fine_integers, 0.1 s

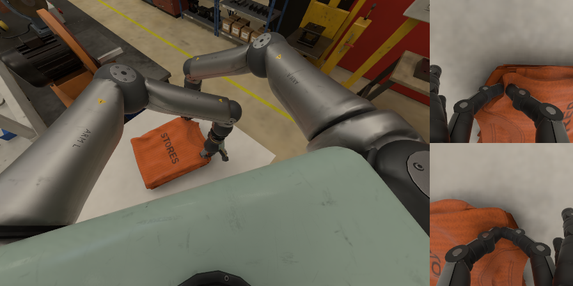R 620 -18 78, -4 25 -97, 18 -95 -26, 0, tips 0 -7 144, 23 86 141, 0 4 145, -23 82 143. L 371 -67 78, -5 26 -96, -17 95 27, 0, tips 0 14 144, 23 -86 141, 0 -3 146, -23 -87 141. Base. Camera 116 -20 739, 42 -13 -90, -29 -96 0
61961,-1788,7753,-28689,-2668,238,0,0,-713,14365,2303,8617,14133,0,428,14515,-2303,8232,14313,37120,-6709,7769,2761,-30792,-4202,0,0,1424,14440,2303,-8582,14146,0,-328,14584,-2303,-8702,14109,0,0,0

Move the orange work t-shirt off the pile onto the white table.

61952,-1682,8343,-28708,-2657,214,0,0,859,13531,2303,8217,14333,0,-2109,13066,-2303,7848,14496,37105,-6535,8388,2772,-30794,-4197,0,0,124,13840,2303,-8082,14446,0,1672,13484,-2303,-8402,14209,-1,0,-4
